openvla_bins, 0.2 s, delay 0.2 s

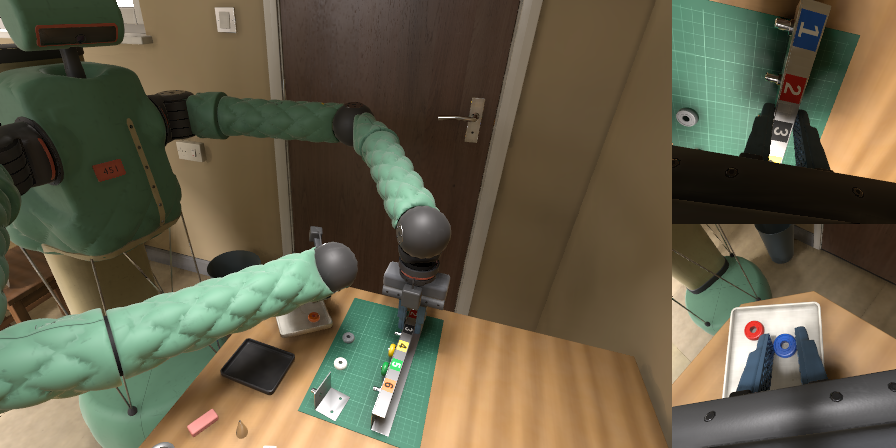R -73 140 847, -32 31 89, 89 -23 40, 24. L 145 194 738, 0 87 50, 92 20 -33, 21. Camera 580, 0 -87 -50

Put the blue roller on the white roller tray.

128 129 128 128 128 128 0 128 128 128 128 128 128 1
